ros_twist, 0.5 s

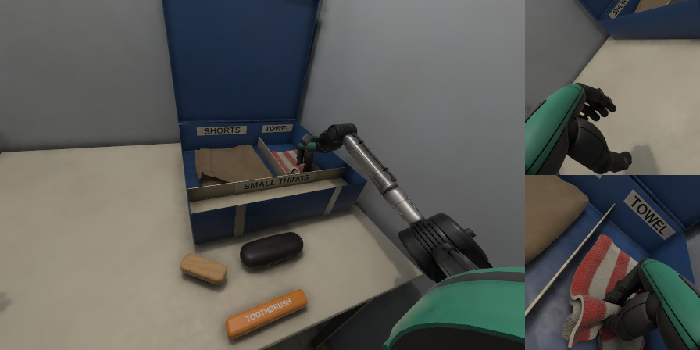R 629 -513 37, 3 0 -100, 99 -12 3, 6, tips 8 28 124, 21 46 124, 4 50 127, -13 48 123, -28 87 110. L 492 227 133, 11 -6 -99, -82 56 -13, 62, tips 15 -8 124, 21 -85 126, 4 -86 125, -13 -86 122, -28 -88 109. Base. Head -30 24. Camera 196 -46 434, 66 -46 -60, -48 -87 13

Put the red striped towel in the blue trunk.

right_twist: {linear: {x: 0.012, y: -0.002, z: -0.012}, angular: {x: 0.01, y: 0.04, z: 0.00}}
right_gripper: {position: 0.000}
right_thumb: {thumb_x: 0.000, thumb_y: 0.000, thumb_z: 0.000}
right_index: {index_x: 0.000, index_y: 0.000, index_z: 0.000}
right_middle: {middle_x: 0.000, middle_y: 0.000, middle_z: 0.000}
right_ring: {ring_x: 0.000, ring_y: 0.000, ring_z: 0.000}
right_little: {little_x: 0.000, little_y: 0.000, little_z: 0.000}
left_twist: {linear: {x: 0.000, y: 0.000, z: 0.000}, angular: {x: 0.00, y: 0.00, z: 0.00}}
left_gripper: {position: 0.063}
left_thumb: {thumb_x: 0.000, thumb_y: 0.000, thumb_z: 0.000}
left_index: {index_x: 0.000, index_y: 0.000, index_z: 0.000}
left_middle: {middle_x: 0.000, middle_y: 0.000, middle_z: 0.000}
left_ring: {ring_x: 0.000, ring_y: 0.000, ring_z: 0.000}
left_little: {little_x: 0.000, little_y: 0.000, little_z: 0.000}
cmd_vel: {linear: {x: 0.000, y: 0.000}, angular: {z: 0.000}}
head: {pan: 0.00, tilt: 0.00}
